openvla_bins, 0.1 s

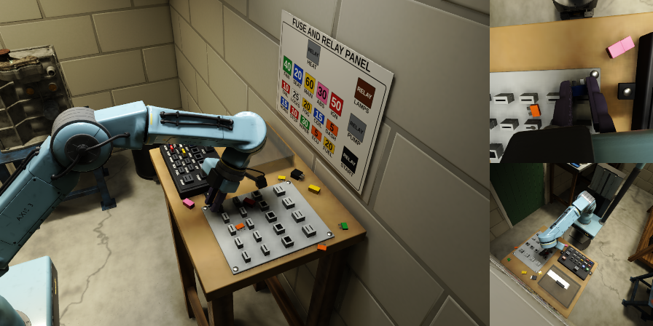R -72 100 865, -40 84 36, -53 -54 66, 17. Base. Camera 1509, 0 -78 -63

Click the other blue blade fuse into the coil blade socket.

126 132 120 128 110 113 0 128 128 128
